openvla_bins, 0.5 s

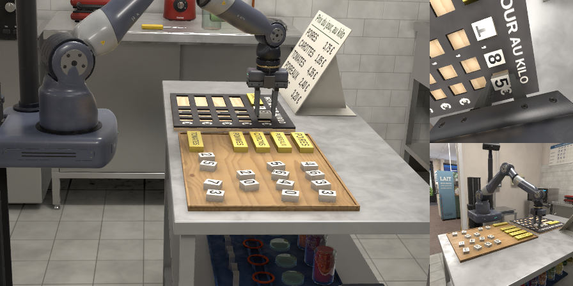R 143 -92 2044, -4 95 32, 100 1 9, 35. Base. Camera 594, 4 -95 -31

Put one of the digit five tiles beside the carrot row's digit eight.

128 136 130 128 128 128 60 128 128 128
